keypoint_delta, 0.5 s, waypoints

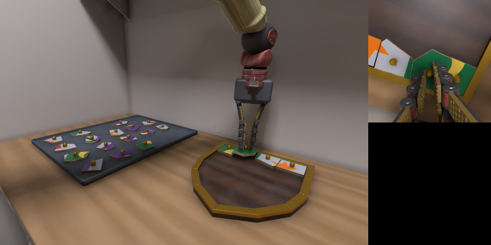R 184 212 511, 0 100 0, -96 0 27, 11. Base. Camera 265, 0 29 96, 100 -1 0

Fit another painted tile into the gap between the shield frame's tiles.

R498506496489500502509500496 B500500500
